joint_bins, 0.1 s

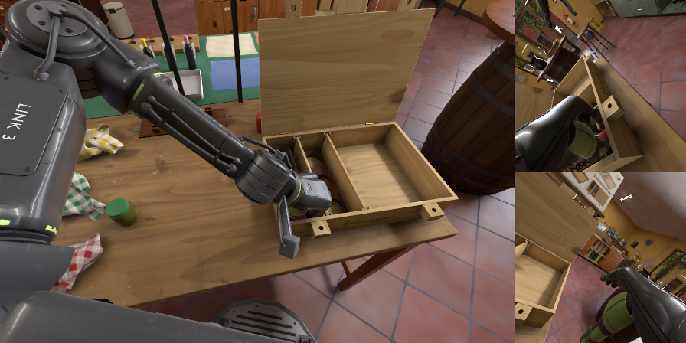R joints -29 63 58 124 76 -62 5, 404 -443 227, 41 4 -91, 90 11 41, 96, tips 15 -12 123, 21 106 124, 4 106 125, -13 107 122, -28 104 102. L joints 106 17 -118 126 46 -44 61, 349 -51 66, 17 6 -98, -37 93 0, 15, tips 15 -26 124, 15 -68 125, 7 -44 73, -10 -41 64, -21 -38 58. Torso joints 364. Base. Head 10 52. Camera 95 11 526, 61 11 -79, 17 -98 0

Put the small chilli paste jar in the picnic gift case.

128 128 128 128 128 128 128 255 128 128 128 128 128 128 128 128 128 128 128 128 128 128 128 132 128 128 129 131 129 128 40 128 128 128 128 128 128 128 128 128 128 128 128 128 128 128 127 128 128 128 128 128
